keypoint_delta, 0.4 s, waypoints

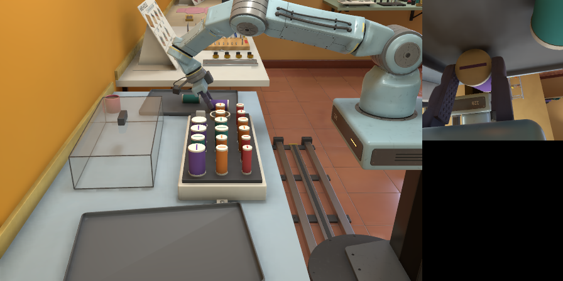R -3 483 1328, 47 88 -2, 5 0 100, 36. Base. Camera 514, 0 43 90, 100 0 0

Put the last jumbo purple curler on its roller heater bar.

R510448466477514524462513504 B500500500
